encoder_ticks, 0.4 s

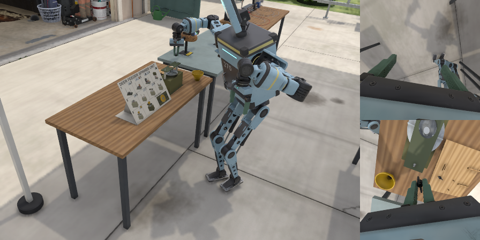R joints 94 113 -77 119 -85 85 -64, 258 -560 248, 2 1 -100, 95 -33 1, 14. L joints 138 82 -96 107 -79 111 -154, 380 477 381, 0 0 -100, 0 -100 0, 110. Torso joints 464. Base. Camera 1208 1505 1134, -37 -75 -55, -91 41 5
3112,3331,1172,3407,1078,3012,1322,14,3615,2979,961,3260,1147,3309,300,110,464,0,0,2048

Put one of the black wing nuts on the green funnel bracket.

3112,3331,1171,3406,1079,3012,1321,0,3616,2979,962,3262,1148,3309,302,110,464,37,42,2010
